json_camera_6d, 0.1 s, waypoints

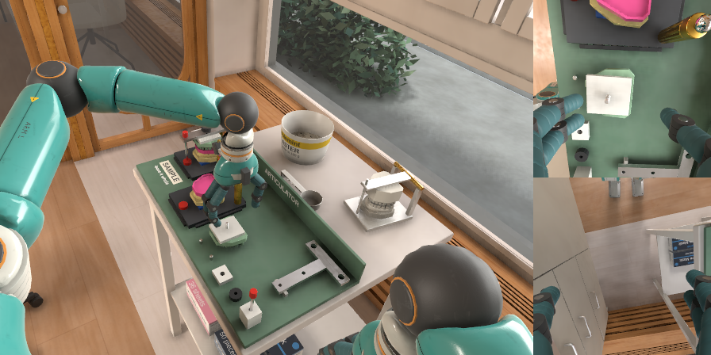R 111 262 435, -7 76 65, -40 -62 68, 126, tips 0 -75 146, 12 74 147, -12 74 147. L -66 68 828, -7 76 64, 85 -30 44, 80, tips 0 49 145, 12 -48 146, -12 -48 147. Camera 1553, 7 -76 -65
{"right": {"position": [0.111, 0.262, 0.435], "rotation": [-0.912, 0.214, -0.350, -0.404, -0.616, 0.676], "gripper": 0.126, "thumb": [0.000, -0.075, 0.146], "index": [0.012, 0.074, 0.147], "middle": [-0.012, 0.074, 0.147]}, "left": {"position": [-0.066, 0.068, 0.828], "rotation": [-0.529, -0.572, 0.627, 0.846, -0.296, 0.443], "gripper": 0.080, "thumb": [0.000, 0.049, 0.145], "index": [0.012, -0.048, 0.146], "middle": [-0.012, -0.048, 0.147]}}

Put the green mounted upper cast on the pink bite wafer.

{"right": {"position": [0.111, 0.262, 0.435], "rotation": [-0.913, 0.212, -0.347, -0.401, -0.617, 0.677], "gripper": 0.126, "thumb": [0.000, -0.075, 0.146], "index": [0.012, 0.074, 0.147], "middle": [-0.012, 0.074, 0.147]}, "left": {"position": [-0.076, 0.070, 0.823], "rotation": [-0.528, -0.576, 0.625, 0.847, -0.295, 0.443], "gripper": 0.080, "thumb": [0.000, 0.049, 0.145], "index": [0.012, -0.048, 0.146], "middle": [-0.012, -0.048, 0.147]}}
